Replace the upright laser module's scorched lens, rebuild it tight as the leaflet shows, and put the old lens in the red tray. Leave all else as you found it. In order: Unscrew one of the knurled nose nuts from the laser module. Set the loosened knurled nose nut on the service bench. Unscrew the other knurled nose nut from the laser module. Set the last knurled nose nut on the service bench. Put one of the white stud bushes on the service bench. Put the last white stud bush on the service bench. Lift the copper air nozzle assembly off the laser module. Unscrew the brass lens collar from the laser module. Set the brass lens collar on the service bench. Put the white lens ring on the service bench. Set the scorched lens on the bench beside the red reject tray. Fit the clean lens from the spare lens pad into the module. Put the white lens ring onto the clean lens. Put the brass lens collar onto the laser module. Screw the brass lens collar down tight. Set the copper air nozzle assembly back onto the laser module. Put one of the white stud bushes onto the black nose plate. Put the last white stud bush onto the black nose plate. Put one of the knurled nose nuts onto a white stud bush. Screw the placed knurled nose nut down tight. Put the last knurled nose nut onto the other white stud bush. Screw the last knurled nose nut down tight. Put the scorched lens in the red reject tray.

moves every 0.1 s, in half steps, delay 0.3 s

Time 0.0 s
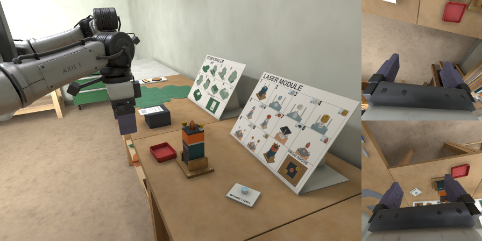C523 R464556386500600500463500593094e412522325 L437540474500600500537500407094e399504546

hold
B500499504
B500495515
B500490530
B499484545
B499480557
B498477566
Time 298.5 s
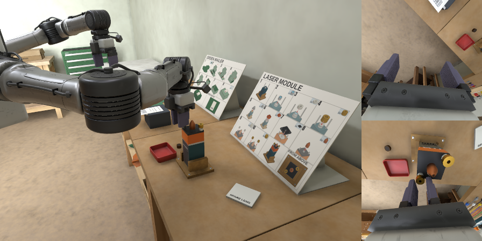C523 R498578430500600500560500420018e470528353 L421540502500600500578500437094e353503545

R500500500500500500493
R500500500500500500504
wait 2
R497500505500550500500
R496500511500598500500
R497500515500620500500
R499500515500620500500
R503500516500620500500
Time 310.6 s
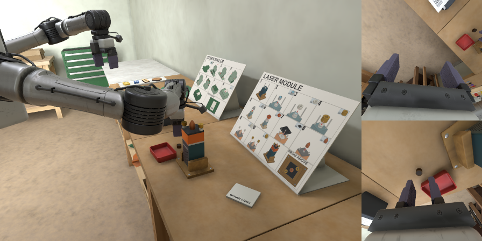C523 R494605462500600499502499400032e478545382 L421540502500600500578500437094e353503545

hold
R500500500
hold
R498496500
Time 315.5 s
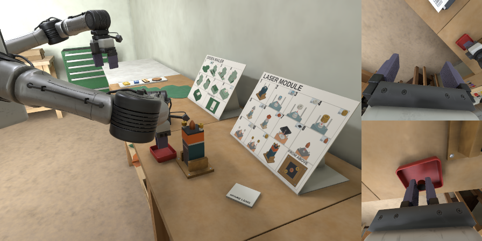C523 R478609450500600501536500407019e475544370 L421540502500600500578500437094e353503545

R498534500
R500528500
R500520500
R500516500500500500510
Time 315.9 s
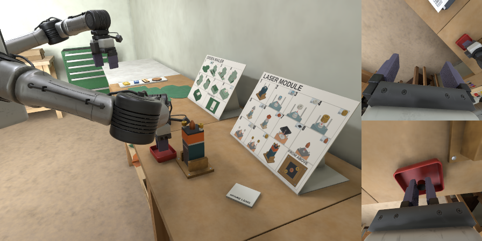C523 R478613450500600500536500407019e475545371 L421540502500600500578500437094e353503545

R500508500500500500508
hold
hold
hold
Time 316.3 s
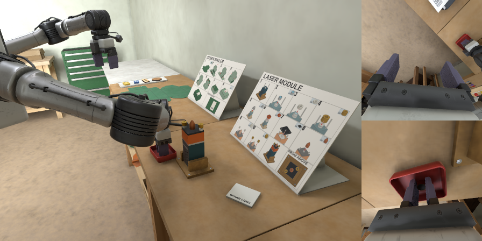C523 R478617450500600500536500407019e475547371 L421540501500600500578500437094e353503545

R500500500
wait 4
R500476500e503482497
R500448500500500500540
R500414502500500500540
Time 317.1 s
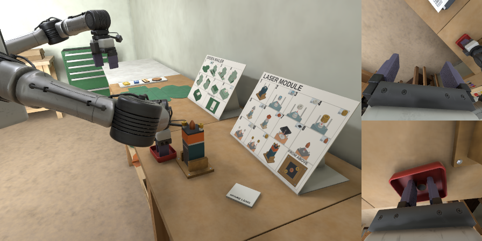C523 R478617450500600500536500407027e475547372 L421540502500600500578500437094e353503545

R497392503500500500540
R489376504498500500540
R481374508498500500540
R476378513500500500540
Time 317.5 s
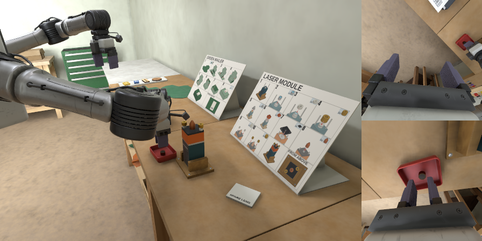C523 R478607450500600501536501407027e476542370 L421540502500600500578500437094e353503545

R474388514500500500540
R478412511498500502534
R485440507
R493470504500500500500
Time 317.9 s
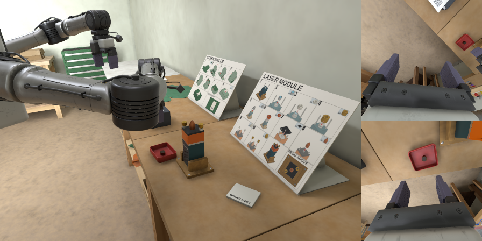C523 R474578452501600501536500407064e477536370 L421540502500600500578500437094e353503545

hold
R500500500
hold
hold
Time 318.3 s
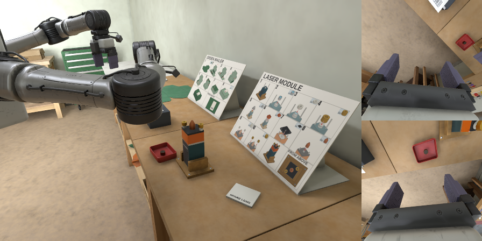C523 R471567453500600500536500407094e478533373 L421540502500600500578500437094e353503545

hold
hold
hold
hold
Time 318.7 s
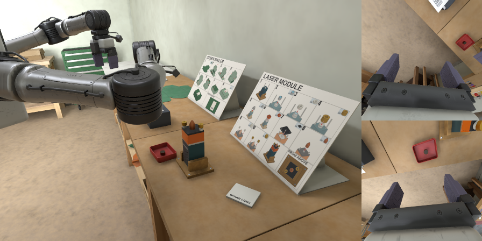C523 R471567453500600500536500407094e478533373 L421540502500600500578500437094e353503545

hold
hold
hold
hold
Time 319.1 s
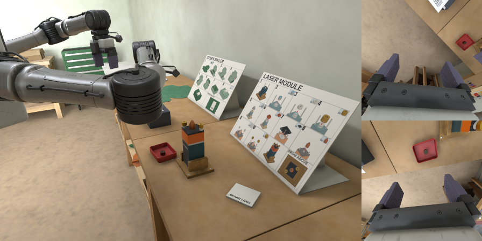C523 R471567453500600500536500407094e478533373 L421540502500600500578500437094e353503545

done
